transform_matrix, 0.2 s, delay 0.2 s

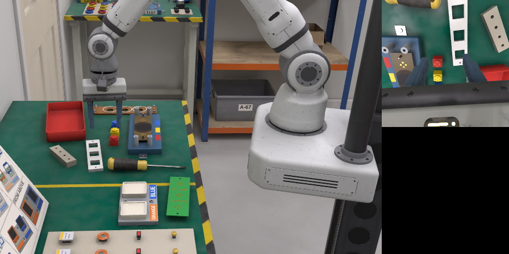R 566 97 89, 1 0 -100, 93 38 1, 60. Base. Camera 135 1241 691, 15 -88 -45, -98 -19 4
matrix: -0.375 0.927 0.011 0.566 0.927 0.375 -0.001 0.097 -0.005 0.010 -1.000 0.089; gripper: 0.060
base: 0.000 0.000 0.000

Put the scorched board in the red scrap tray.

matrix: -0.298 0.955 0.012 0.510 0.955 0.298 -0.002 0.012 -0.006 0.010 -1.000 0.088
